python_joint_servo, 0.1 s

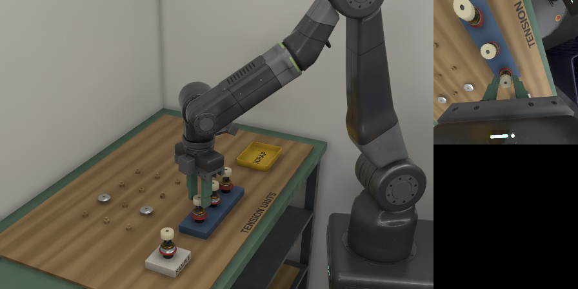R joints -18 25 99 0 56 -32, 469 64 90, 0 0 -100, -77 64 0, 32. Torso joints 412. Camera 285 1140 780, 12 -88 -46, -99 -14 0
arm.servo_j([-0.314, 0.430, 1.723, -0.002, 0.986, -0.565])
arm.gripper.move(0.032)
torso.move(0.412)

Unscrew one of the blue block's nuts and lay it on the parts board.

arm.servo_j([-0.310, 0.429, 1.724, 0.007, 0.984, -0.067])
